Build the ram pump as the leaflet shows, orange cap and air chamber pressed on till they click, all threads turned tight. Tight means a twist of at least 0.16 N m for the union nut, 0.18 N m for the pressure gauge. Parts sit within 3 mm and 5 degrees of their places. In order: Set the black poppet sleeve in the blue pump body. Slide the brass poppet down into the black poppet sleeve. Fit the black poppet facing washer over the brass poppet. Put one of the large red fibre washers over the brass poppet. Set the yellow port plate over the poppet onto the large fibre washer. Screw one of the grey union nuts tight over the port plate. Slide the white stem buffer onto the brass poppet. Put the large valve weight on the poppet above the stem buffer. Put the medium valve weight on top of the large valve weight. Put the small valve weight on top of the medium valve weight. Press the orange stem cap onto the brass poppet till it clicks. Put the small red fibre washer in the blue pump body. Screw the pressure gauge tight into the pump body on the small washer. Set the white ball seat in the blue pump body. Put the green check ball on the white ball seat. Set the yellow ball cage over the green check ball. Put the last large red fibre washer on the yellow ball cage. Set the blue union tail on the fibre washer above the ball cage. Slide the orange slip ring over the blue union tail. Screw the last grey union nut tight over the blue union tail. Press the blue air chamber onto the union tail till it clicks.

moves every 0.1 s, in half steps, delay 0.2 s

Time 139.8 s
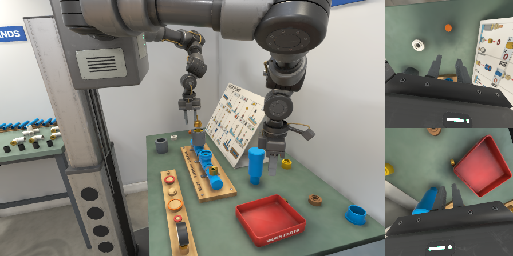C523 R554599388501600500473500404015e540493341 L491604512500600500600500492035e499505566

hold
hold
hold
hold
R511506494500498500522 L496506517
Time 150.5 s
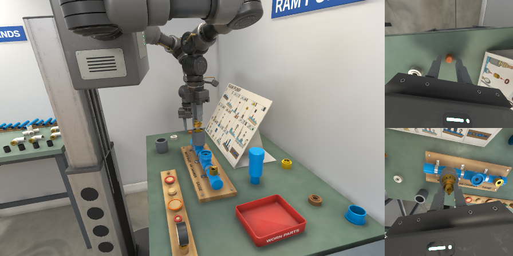C523 R501578455500600500558500418030e535481413 L489620525500600500600500493035e482512576

R498462500
R499452494
R496452486500500500508
R494472460500498500500
R488496433500494500500 L500496500
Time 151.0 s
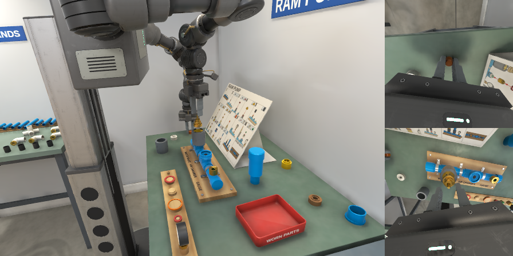C523 R501571455500600500558500418033e535476413 L489624526500600500600500493017e482515575

R484520411500492500500e521512454 L499484496e508488501
R483534399500490500500e521526452 L502468488
R482542396498488500500e521540450 L505452469
R480546398498486502500e521546450 L510442448
R481548400500486502500e516552447 L513434429
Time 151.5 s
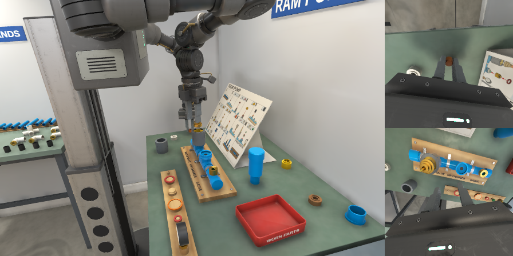C523 R497573435501600501563500422041e539476403 L489619524500600500600500493017e484513575

R483548401500486500500e514564443 L514430419
R481554400500486500500e507574440 L514432417
R483552401500486500500 L515428415
R481554402498486500500 L514432417
R481552404498486500500 L513432415
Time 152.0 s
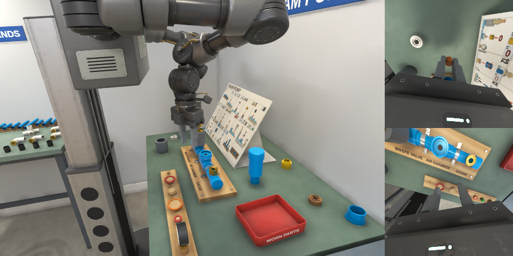C523 R492586410500600501572501431041e543491389 L493602505500600500600500493017e502507562

R481554404500486500500 L515432413e580440385
R483556403500486500500 L515434413e572418376
R484558405500488498500 L515434413e555416382
R482558408500488500500 L513434413
R483558414500488500500e398556293 L513434413
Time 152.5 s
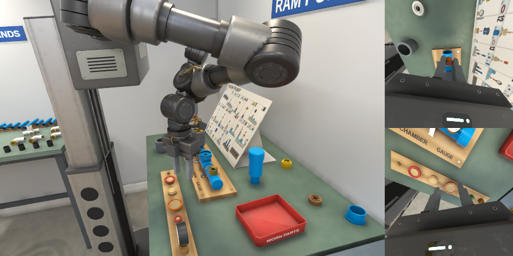C523 R487600385499600500580501440041e540511360 L496585483500600500600500493017e523493534

R484554420500490500500 L513438415
R489542439 L514442417500502500500
R495530464502498498500 L513448423e503442425
R500516488 L512466444
R502504498 L507484465
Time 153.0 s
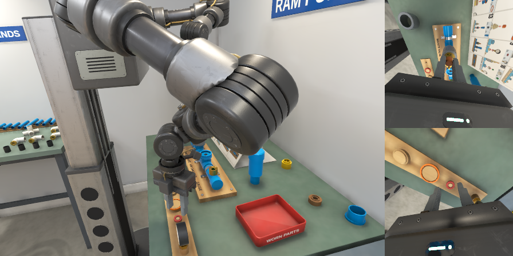C523 R483613365499600500584500446041e517522316 L499568461500600501600500492017e529475509

L504494483
hold
hold
hold
L499516504
L499528506
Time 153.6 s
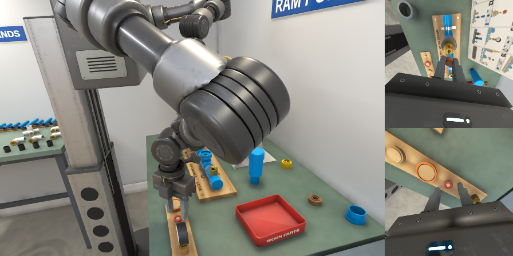C523 R483615364500600500584500446041e512522311 L501565454500600500600500492017e529469501

L501528506
L501520504
L500516500
L498516500
L498518500
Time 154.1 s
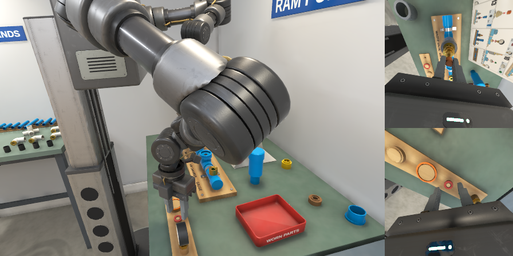C523 R483615364500600500584500446041e512522311 L501570455500600500600500492017e530474501

L500520502
L502518502
L500516500
L500514500
L498520500
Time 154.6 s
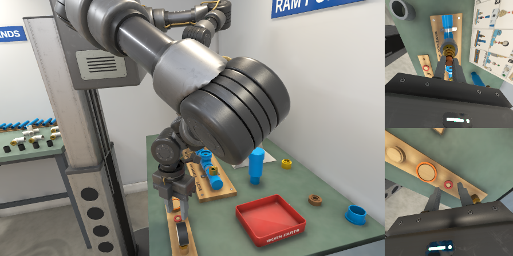C523 R483615364500600500584500446041e512522311 L501574455500600500600500492017e530479501

L500520502
hold
hold
R500510502 L500508502
R500522502 L500502502500498500514
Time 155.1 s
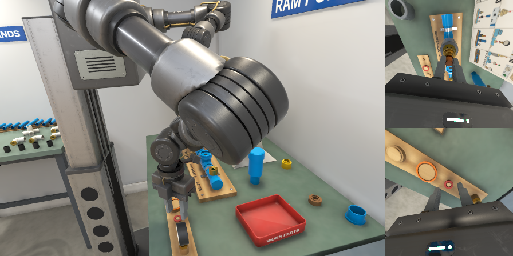C523 R483615364500600500584500446041e512522311 L501575455500600500600500492017e530480501

R500524502 L500500502
R500518500 L500500502500500500500
R500510500
hold
hold
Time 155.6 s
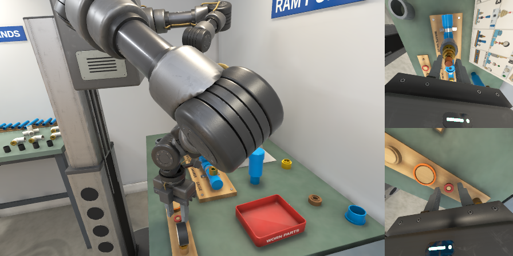C523 R483619365500600500584500446041e510525310 L501575455500600500600500492031e530480501

R500500500500500500479
hold
hold
R500500500
hold
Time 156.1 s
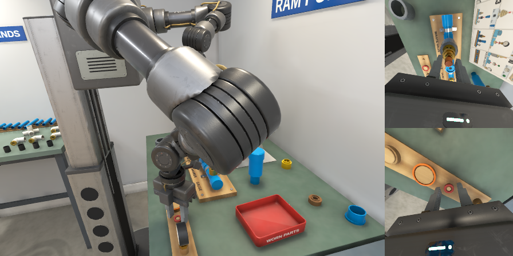C523 R483620365500600500584500446031e509525310 L501575455500600500600500492031e530479501

hold
L500498500
L500482500
L500468502500500500522
L500468516
R500498500 L503478536
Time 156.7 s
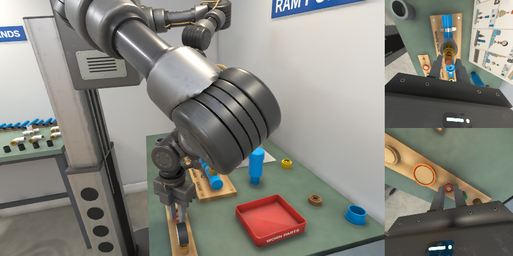C523 R483620365500600500584500446023e509525310 L501572455500600500600500492031e530478501

R501486504 L504502564
R505474509 L499526585e491518586
R518462528 L490546597
R532458548 L482554596
R544456564498498500500 L473562591
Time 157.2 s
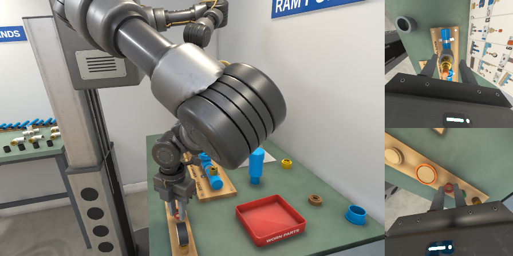C523 R484616365500600501584500446023e511524311 L501572469500600500600500492053e529476514

R551456571498496500500 L466564584
R556456576e578458614 L457566579
R554458579e566452603 L450566572
R555460581500498500500 L443568565
R555464581 L440568560
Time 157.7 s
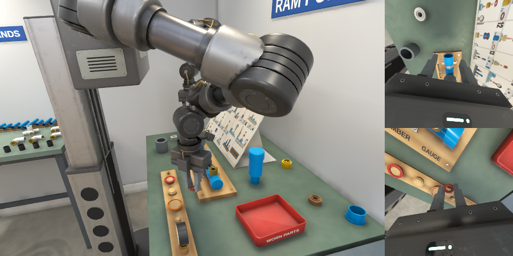C523 R496605383500600500585500448023e531517334 L493589491500600500600500492053e521492538

R554470575500498500500 L435568554
R549476569500498500500e526454565 L431568549e408584577
R536488553e521458556 L429564539e401580570
R523498533e512472537 L432560533
R510502515e504492512 L449548522
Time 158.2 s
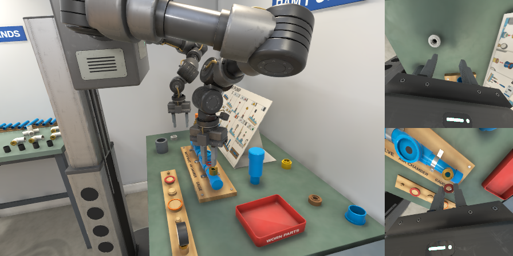C523 R510597402500600500586500449023e541505354 L477606506500600500600500492053e504513557

R503502504 L469532511
L486514500
hold
hold
R500500500
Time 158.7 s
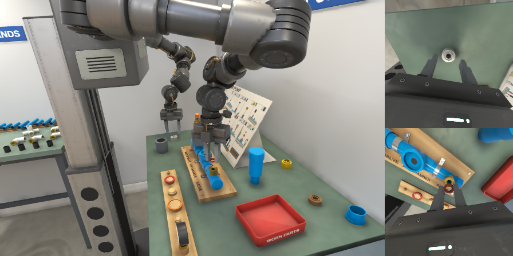C523 R512597405500600500586500449023e542502359 L467615510500600500600500492053e487523567

hold
R500508500 L500500500
R502524500
R502534500
R500528500
